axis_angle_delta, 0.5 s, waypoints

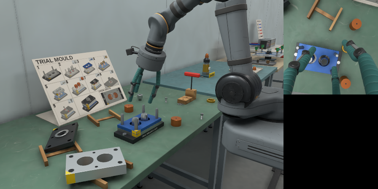R 505 140 128, 35 -1 -94, 77 -57 29, 81. Base. Camera -61 819 411, 60 -74 -30, -78 -63 -1

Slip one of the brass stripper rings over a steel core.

position: 3.0 -6.7 -4.4; rotation: 0.05 0.96 -0.26 15.4; gripper: 6.3
base: 0.0 0.0 0.0
